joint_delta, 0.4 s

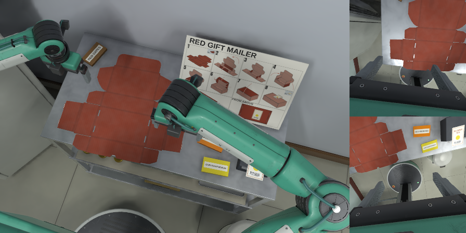R joints 109 40 -88 115 -71 96 -103, 482 -138 379, 0 0 -100, 0 -100 0, 110. L joints 90 49 -83 102 91 -97 53, 587 260 273, 0 0 -100, 0 -100 0, 110. Torso joints 679. Base. Camera 205 -214 1263, 33 10 -94, 31 -95 1

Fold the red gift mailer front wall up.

R501499501498502502499500 L473485527471491515580500 T498 B500500500
